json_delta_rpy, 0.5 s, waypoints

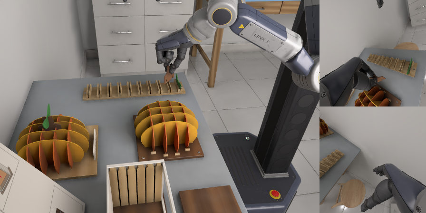R 501 -137 252, 0 0 -100, 100 0 0, 96, tips 15 -12 123, 21 106 124, 4 106 125, -13 107 122, -28 104 102. L 432 197 149, 6 -5 -100, -84 53 -8, 0, tips 15 -40 124, 17 -52 126, 6 -45 64, -10 -42 57, -22 -41 52. Base. Camera 530 898 539, -8 -80 -60, -100 8 3

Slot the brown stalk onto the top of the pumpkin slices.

{"right": {"position": {"x": 0.1, "y": 0.1, "z": 0.0}, "rotation": {"roll": 0.0, "pitch": -0.1, "yaw": 0.0}}, "left": {"position": {"x": 1.7, "y": 16.5, "z": 1.4}, "rotation": {"roll": -0.1, "pitch": 0.1, "yaw": -6.3}, "grip": 0.02, "thumb": {"thumb_x": 0.9, "thumb_y": -6.4, "thumb_z": -2.3}, "index": {"index_x": 0.9, "index_y": 6.1, "index_z": -2.8}, "middle": {"middle_x": 0.0, "middle_y": 0.2, "middle_z": 0.4}, "ring": {"ring_x": 0.3, "ring_y": 0.2, "ring_z": 0.1}, "little": {"little_x": 0.8, "little_y": 0.8, "little_z": 0.8}}, "base": {"forward": -0.1, "left": 0.0, "turn_left": 0.0}}
